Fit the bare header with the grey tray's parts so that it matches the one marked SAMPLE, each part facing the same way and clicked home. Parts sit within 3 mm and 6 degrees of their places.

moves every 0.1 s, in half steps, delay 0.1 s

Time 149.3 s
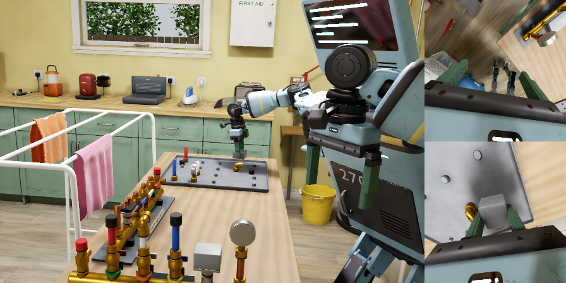C514 R534621673512599495538500593045e591545637 L553559403500600500451500587110e615539372

hold
R495484490500502500500
R489468477500504500500
R476460455500510500500e505484497
R466458436500514500500e503484497
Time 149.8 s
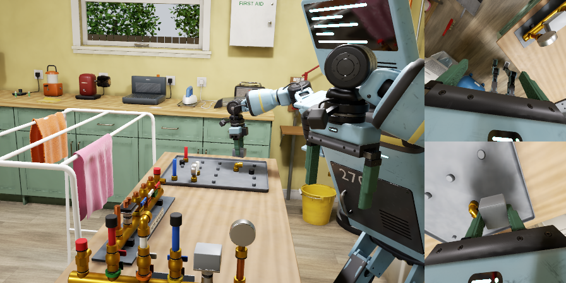C514 R532617670511599495540500592045e592542637 L553559403500600500451500587110e615539372

R460462422500516500500e495480496
R458468415498518499500e490482496
R455472412498518499500e484486497
R455474412500518500500e480490498
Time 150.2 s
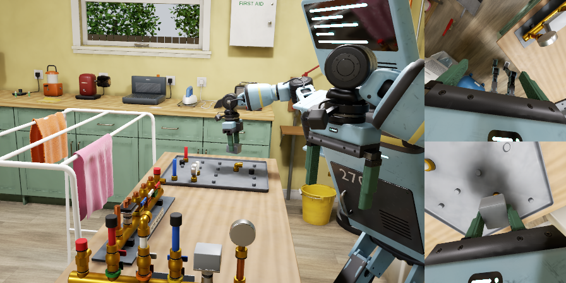C514 R523609652511599493552500586045e590538636 L553559403500600500451500587110e615539372

R456476411500518500500
R455478412499520502500
R453480411497520500500
R453480411498520499500e459504498
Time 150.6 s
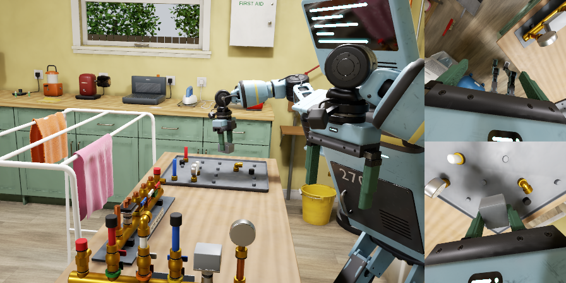C514 R513603632510599492564500577045e583536635 L553559403500600500451500587110e615539372

R455482409500518500500e456510499
R455484409500518500500e450510496
R453484411500520500500e444512494
R453486411499520502500e440518492
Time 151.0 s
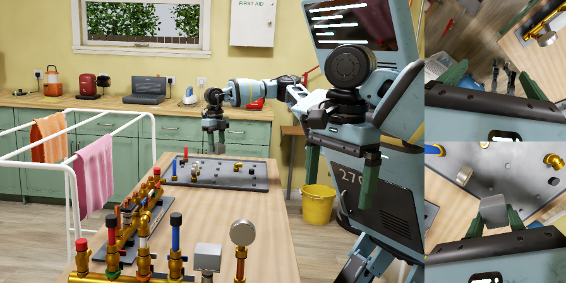C514 R503599612509599490574500567045e572538634 L553559403500600500451500587110e615539372

R455486409499518502500e437524490
R453486411500518500500e428530485
R453488411500520500500e424540481
R453488408499520502500
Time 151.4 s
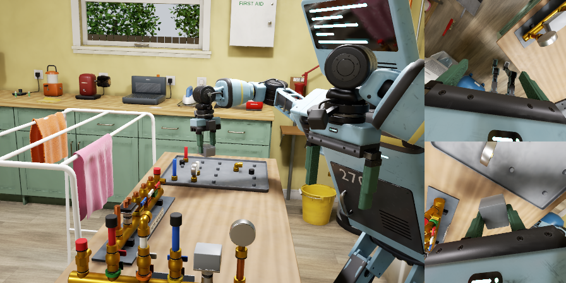C514 R493596592508599489583500556045e557545631 L553559403500600500451500587110e615539372

R453488408499520502500
R455490409500520500500
R455492409500520500500
R452492410500518500500
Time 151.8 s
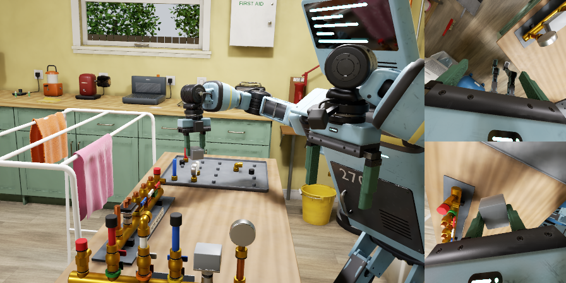C514 R483594572506599488591500542045e538557622 L553559403500600500451500587110e615539372

R452490410500518500500
R453492408500520500500
R455494409499520502500
R455496409499518502500e444504427
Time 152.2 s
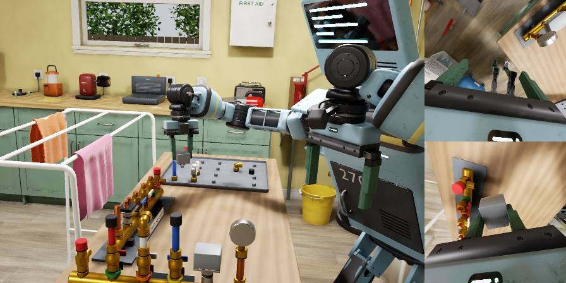C514 R473592552505599487596499528045e522567605 L553559403500600500451500587110e615539372

R455496409500518500500e452482431
R455494409502520501500
R455498409500520503500e458492418
R453502411499520502500e464486417
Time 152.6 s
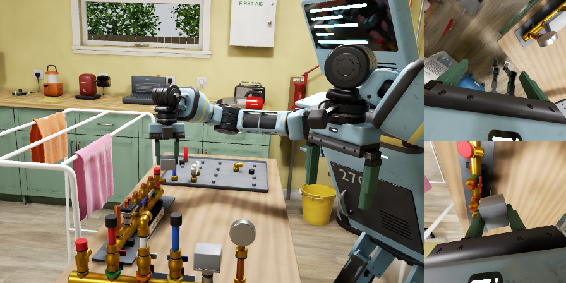C514 R463591532503599486599499514045e511565588 L553559403500600500451500587110e615539372

R453500411499520502500e468482413
R452504410499518502500e473486407
R452508410499518502500
R455512412499520502500
